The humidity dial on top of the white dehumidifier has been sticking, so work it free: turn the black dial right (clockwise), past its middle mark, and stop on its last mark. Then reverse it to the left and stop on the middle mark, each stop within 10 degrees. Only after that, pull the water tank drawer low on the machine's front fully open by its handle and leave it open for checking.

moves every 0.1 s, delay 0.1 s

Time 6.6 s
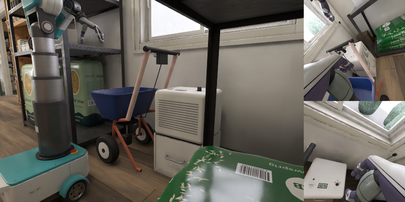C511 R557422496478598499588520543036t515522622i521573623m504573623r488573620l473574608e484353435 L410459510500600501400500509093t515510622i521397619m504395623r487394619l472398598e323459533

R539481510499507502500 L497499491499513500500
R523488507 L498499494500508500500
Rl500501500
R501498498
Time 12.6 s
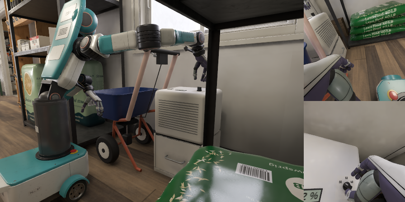C511 R567514499476597500590523537036t515522622i521573623m504573623r488573620l473575608e495468436 L405565502479594473404486524093t515510622i521397619m504395623r487394619l472399598e321555533

R500522495t500506499i500491499m500495500r500494500l500495500 L500500500
R500526496t500506500r500494500l500495500
R500521498i500496500m500495500r500494500l500494500
R500515499t500503500i500498500m500495500r500494500l500493500
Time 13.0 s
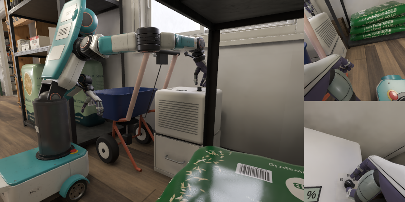C511 R568523497476597500590523537023t515528622i521564623m504568623r488567620l473570608e495471435 L405565503479594473404486524093t515510622i521397619m504395623r487394619l472399598e321555533

R499510499500499499500t500504500i500498500m500495500r500494500
R499505499t500505500i500497500m500495500r500494500l500495500
R500501500500500500500i500497500m500495500r500494500l500496500
R500500499t499505500i500497500m500495500r500494500l500496500
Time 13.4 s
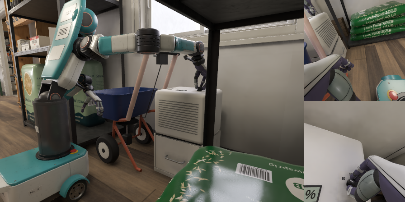C511 R568526498476597499590522538015t516533622i521561623m504563623r488559620l472563608e494472435 L405565503479594473404486523093t515510622i521397619m504395623r487394619l472399598e321555533

Rt499505500i500497500m500500499r500494500l500496500
Rt500505500i500495499m500500499r500494500l500496500
R499500499500502500500t500505500i500495499l500496500
R500500499500508500500t501504498i500498500m500497500r500501499
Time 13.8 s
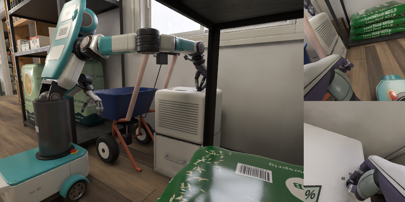C511 R568526498476597500590522536010t515536623i521558622m504563622r488552620l472558608e494473435 L405565503479594473404486524093t515510622i521397619m504395623r487394619l472398598e321555533

R499500498501514500500t502513494i499495498m500495499
R499500498501518500500t502520490i499489497m500493498
R500500501501519501500t502519491i499487496m501491497
R500500500501518501500t501518492i499487496m501490496 L500500501
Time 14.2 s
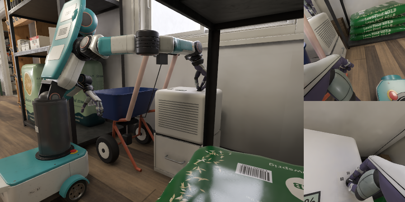C511 R567526497477597507597522513007t515539621i521558622m504563623r488555619l472557607e494473434 L405565502479594473404486524093t515510622i521397619m504395623r487394619l472399598e321555533

R499500500501518500500t502512495i499492498m501492497
R499500501501518500500t503515494
R499500501501518501500t504517492i499491497m500491496
R499500499501519500500t505520491i500491497m500490496
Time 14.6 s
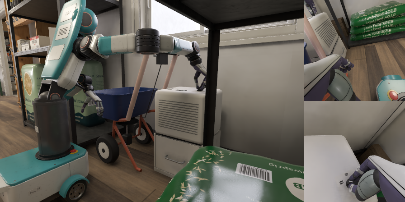C511 R568526497480597514597522487007t513538621i521557622m504564623r488555619l472557607e494472434 L405565502479594473404486524093t515510622i521397619m504395623r487394619l472399598e321555533

R499500499501519500500
R499499500501518500500
R499499500501518500500t505519491
R499500501502518500500
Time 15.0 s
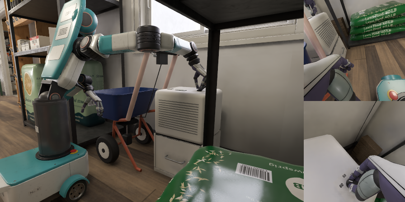C511 R568526497485597521589522460007t514538621i522557622m504563623r488555619l472557607e495469436 L405565502479594473404486524093t515510622i521397619m504395623r487394619l472398598e321555533

R499500501502518500500
R499500501501518500500
R499500501501518500500
R499500501502518499500
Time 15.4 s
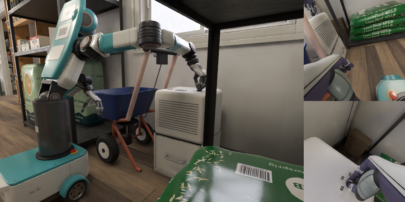C511 R567526497493597525575522437007t515539621i522558622m503563623r488555619l472557607e497464439 L405565502479594473404486524093t515510622i521397619m504395623r487394619l472399598e321555533

R499500502502518499500
R499500502501518500500
R499500502501518500500
R499500502502518499500
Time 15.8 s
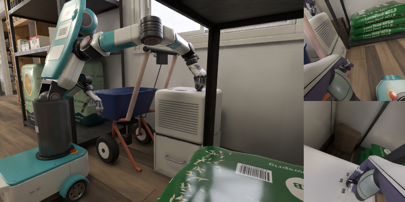C511 R567526497501596527555521419007t514539621i522558622m503563623r488555619l472557607e498459444 L405565502479594473404486524093t515510622i521397619m504395623r487394619l472399598e321555533

R499500502502518499500
R499500502501518499500t504518492i499489497m501489496
R499500502501518499500
R499500502501519499500
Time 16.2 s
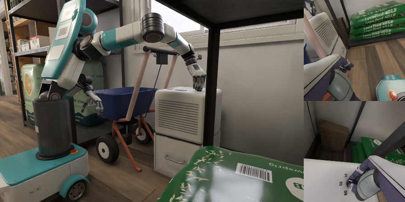C511 R567526497511596526531521407007t515538621i522557622m504563623r488555619l472557607e500455449 L405565502479594473404486524093t515510622i521397619m504395623r487394619l472399598e321555533

R500500502502519499500
R500500503502518499500
R499500503501518499500
R500500503501518499500
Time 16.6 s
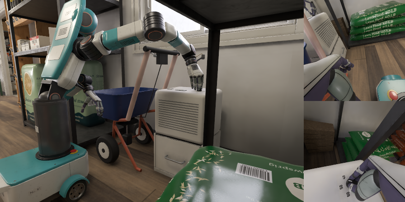C511 R567526497519596522504521402007t515538621i522557622m504563623r488555619l472557607e502453456 L405565502479594473404486524093t515510622i521397619m504395623r487394619l472399598e321555533

R500500503501517499500
R500500503501510499500
hold
R501500502501500500500
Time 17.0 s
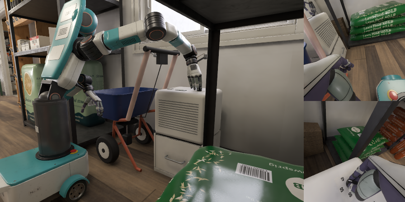C511 R567526497523596518488521403007t515538621i522557622m504563623r488555619l472557607e502452460 L405565502479594473404486524093t515510622i521397619m504395623r487394619l472399598e321555533

hold
hold
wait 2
R501500503501505499500
R500500503501511499500
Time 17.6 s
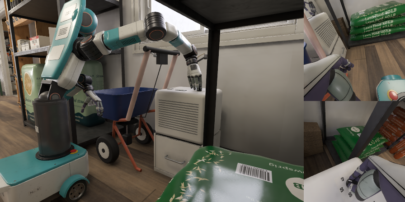C511 R567526497523596518487521403007t515538621i522557622m504563623r488555619l472557607e503452461 L405565502479594473404486524093t515510622i521397619m504395623r487394619l472399598e321555533

R500500503501513500500
R501500503501512500500
R501500503501507499500
R501500502501502499500t503518492m501489495
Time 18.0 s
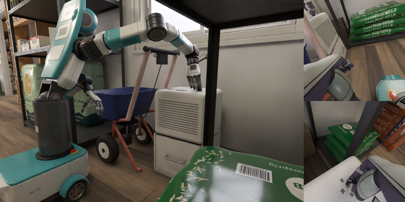C511 R567526497526596513469521407007t515538621i522557622m504563623r488555619l472557607e503451465 L405565502479594473404486524093t515510622i521397619m504395623r487394619l472398598e321555533

hold
hold
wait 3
R501499502501492500500
R501499502501485500500
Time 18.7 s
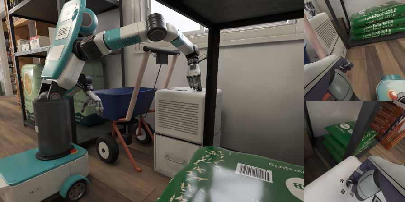C511 R567526497527596513468521408007t515538621i522557622m504563622r488555619l472557607e503451465 L405565502479594473404486524093t515510622i521397619m504395623r487394619l472399598e321555533

R501499501501482500500
R502499501501481500500
R502499502501480500500
R502499502501480500500
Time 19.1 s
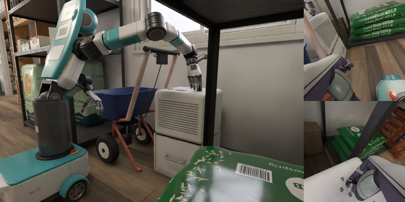C511 R567526497521596520494521402007t516538621i522557622m504563622r488555619l472557607e502452458 L405565502479594473404486524093t515510622i521397619m504395623r487394619l472399598e321555533

R502499502501481500500
R501499502501481501500
R501499502501481501500
R501499502501481500500
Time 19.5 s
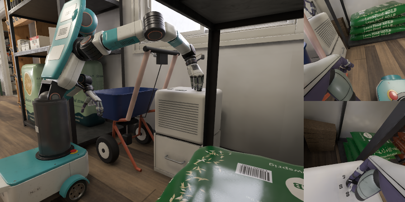C511 R567526497513596525521522405007t516538621i522557622m504563622r488555619l472557607e500454451 L405565502479594473404486524093t515510622i521397619m504395623r487394619l472399598e321555533

R501499502500480500500
R501499502500480501500
R501499502501481501500t502517493i498490497m501488495
R501499502501481501500
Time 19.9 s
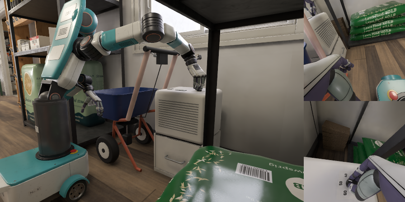C511 R567526497505596527546521414007t515538621i522557622m504563622r488555619l472557607e499458445 L405565502479594473404486524093t515510622i521397619m504395623r487394619l472399598e321555533

R501499502500481501500
R501499502500481501500
R500499502500481501500
R500500502500482501500
